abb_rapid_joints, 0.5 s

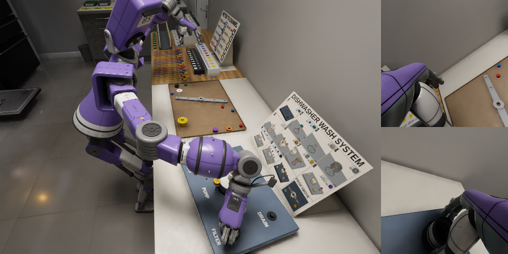R joints 108 73 -86 57 56 -97 110, 402 -685 75, 0 -1 -100, -60 -80 1, 65, tips 15 6 124, 24 87 126, 6 87 125, -10 40 64. L joints 144 69 -74 126 90 -97 56, 419 238 333, 0 0 -100, -100 0 0, 96, tips 15 12 123, 21 -106 124, 4 -106 125, -13 -107 122. Torso joints 409. Base. Camera 235 -918 730, 12 74 -66, 99 -16 -1
T_ROB_R: MoveAbsJ [107.5,73.3,-86.1,57.1,55.8,-96.6,110.3], vmax, fine, tool0;
T_ROB_R: g_MoveTo 65.5;
T_ROB_R: Set_thumb [14.7,6.4,124.3];
T_ROB_R: Set_index [24.1,86.9,125.6];
T_ROB_R: Set_middle [6.2,86.8,125.3];
T_ROB_R: Set_ring [-9.7,40.3,63.8];
T_ROB_L: MoveAbsJ [143.8,69.1,-73.5,125.8,90.4,-97.3,56.1], vmax, fine, tool0;
T_ROB_L: g_MoveTo 96.0;
T_ROB_L: Set_thumb [15.1,12.0,123.1];
T_ROB_L: Set_index [21.1,-105.7,124.2];
T_ROB_L: Set_middle [4.0,-106.2,125.3];
T_ROB_L: Set_ring [-12.5,-106.9,121.6];
Set_torso [409.2];
Set_base [0.0,0.0,0.0];

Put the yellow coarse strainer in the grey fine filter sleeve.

T_ROB_R: MoveAbsJ [110.6,73.9,-84.5,58.0,53.9,-100.3,108.2], vmax, fine, tool0;
T_ROB_R: g_MoveTo 65.6;
T_ROB_R: Set_thumb [15.3,6.3,124.3];
T_ROB_R: Set_index [24.0,87.2,125.6];
T_ROB_R: Set_middle [6.1,86.9,125.3];
T_ROB_R: Set_ring [-9.7,40.2,66.3];
